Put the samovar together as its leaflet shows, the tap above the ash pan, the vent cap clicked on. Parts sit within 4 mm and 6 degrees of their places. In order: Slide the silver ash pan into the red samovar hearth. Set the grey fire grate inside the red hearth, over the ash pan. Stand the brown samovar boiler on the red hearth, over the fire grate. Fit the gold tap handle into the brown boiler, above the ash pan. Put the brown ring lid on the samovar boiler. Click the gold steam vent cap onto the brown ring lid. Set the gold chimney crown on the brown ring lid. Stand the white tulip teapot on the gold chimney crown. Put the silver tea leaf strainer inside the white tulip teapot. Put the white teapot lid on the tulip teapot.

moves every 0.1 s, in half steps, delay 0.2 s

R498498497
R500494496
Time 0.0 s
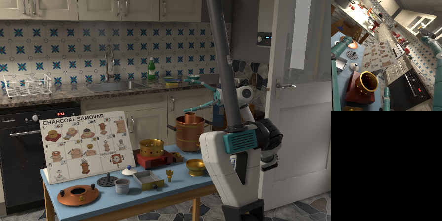C514 R527589642402507481480475595175t500404700i583548700m417548700e628665639

R500488496e504494495
R501478495e508482493
R501468495503500501500e509472488
R501460495e510462485
R501452495e510454482
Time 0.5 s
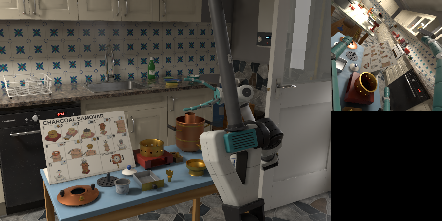C514 R527587641402507481480475595175t500404700i583548700m417548700e629664639

R500444493e510446482
R500436493e510438485
R500432496e506436487
R498436497e506438487
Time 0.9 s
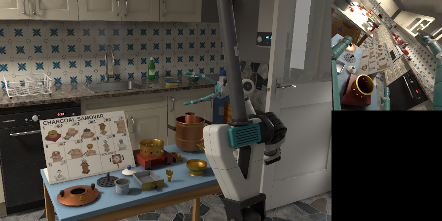C514 R527578641402507481480474594175t500404700i583548700m417548700e630656637

R499442498e507442484
R499442498e507444484
R499442498e507444484
R498446497e506446482
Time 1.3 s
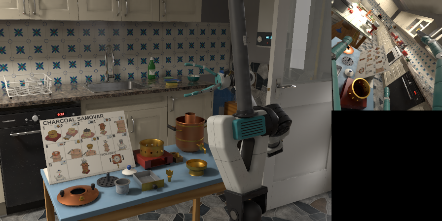C514 R528568641402507481480474594175t500404700i583548700m417548700e631644636

R498446497e506446482
R498446497e506446482
R499442498e507442484
R498440497e508442486
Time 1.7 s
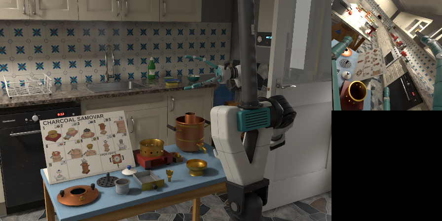C514 R528559641402507481480474594175t500404700i583548700m417548700e632634633

R499442498e508442486
R499444498e506444487
R499446498e506446487
R498448497e506448487
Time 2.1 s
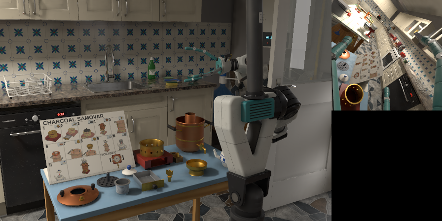C514 R527549641402507481480474594175t500404700i583548700m417548700e633624631

R496448498e506448487
R497446499e507446489
R499446498e507446489
R498444497e508444490
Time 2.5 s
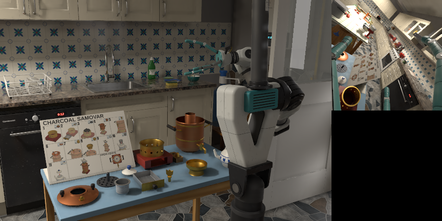C514 R527540641402507481480474594175t500404700i583548700m417548700e633614629

R498444497e506444491
R498444497e508442493
R499448498e506446491
R499448498e506446491
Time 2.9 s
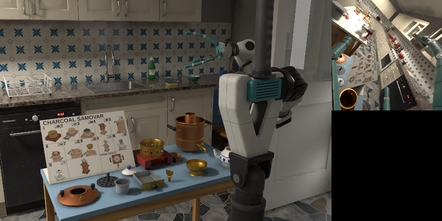C514 R527531641402507481480474594175t500404700i583548700m417548700e634604628

R499444498e506444494
R498444497e506444494
R498444497e507444496
R498448497e506448494
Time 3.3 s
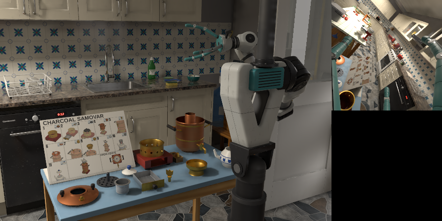C514 R527522641402507481480474594175t500404700i583548700m417548700e635594627

R498448497e506448494
R498446497497500499500e507446496
R498446497e509446495
R499448498e509446495
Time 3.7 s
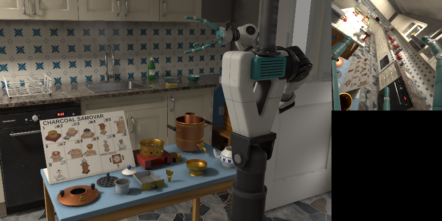C514 R527514642402507481480474595175t500404700i583548700m417548700e635585627

R499450498e509450492
R498456497e511454491
R500464496e509462492
R500472496e509472495
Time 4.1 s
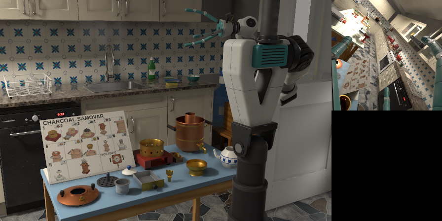C514 R527505642402507481480476595175t500404700i583548700m417548700e636575626

R500482496e508484498
hold
hold
hold
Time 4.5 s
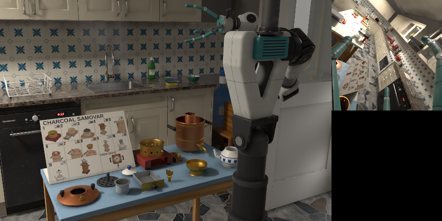C514 R527501642402507481480476595175t500404700i583548700m417548700e638570625

B500503500
B502512500
B505526500
R488496491502500499500 B507541500
B509553500
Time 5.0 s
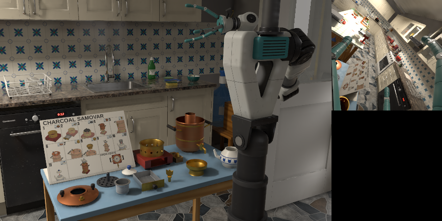C514 R527501642402506481480476595175t500404700i583548700m417548700e636569625

B510561501
B511563501
B511562501
B510556500
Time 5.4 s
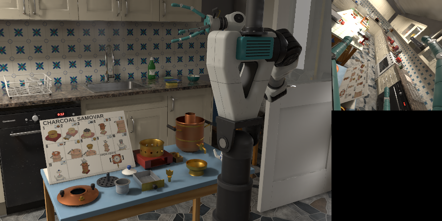C514 R507501633402507481480475595175t500404700i583548700m417548700e616569618

B508548500
B506536500
B504523500
hold
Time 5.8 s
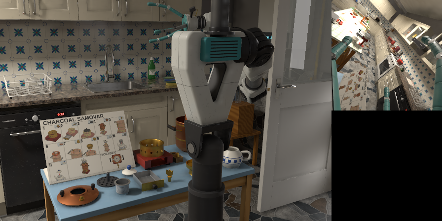C514 R482501623402508481479475595175t500404700i583548700m417548700e595569608

hold
hold
hold
hold
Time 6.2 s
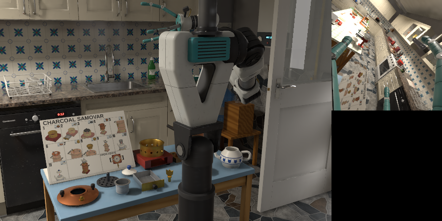C514 R478501621402507481479475595175t500404700i583548700m417548700e591570606

hold
hold
hold
hold
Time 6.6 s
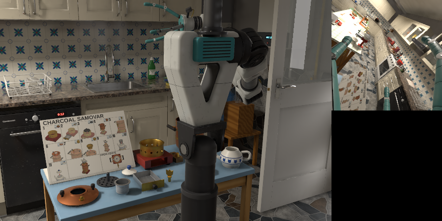C514 R480501623402507481479475595175t500404700i583548700m417548700e590569606

hold
R507526489494504494500t500501500i499500500m501500500
R514558480486510488500t500507500i494497500m506497500
R523592472476516480500t500512500i490494500m510494500
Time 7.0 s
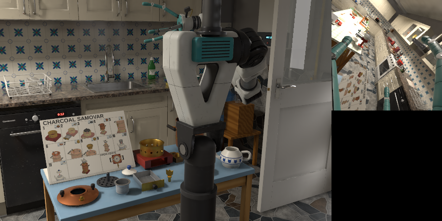C514 R479501622402507481479475595175t500404700i583548700m417548700e590569606

R527608467471520475500t500511500i490494500m510494500
R529620466468522475500t500511500i491494500m509494500
R528622465467522476500t500511500i490494500m509494500
R528622465467522476500t500511500i491495500m509495500
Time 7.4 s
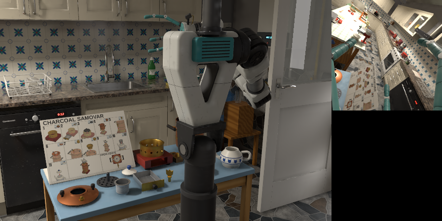C514 R482514619402514487485488598156t500415700i573542700m427542700e601573599

R526622466467524476500t500511500i490495500m510495500
R524620467468526477500t500511500i490495500m510495500e569518421
R524620467466526479500t500511500i490494500m510495500e561518419
R526618466467528480500t500511500i491494500m510494500e555514417
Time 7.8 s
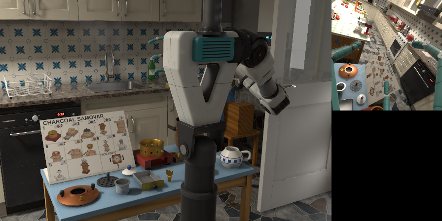C514 R487536615404526496499509600130t500429700i562536700m438536700e615577587

R526618466467528480500t500511500i490494500m510494500e551512418
R525616468467528480500t500511500i490494500m510494500e546512421
R525616468467530480500t500511500i490494500m510494500e538512423
R524616469468530482500t500512500i490494500m510494500
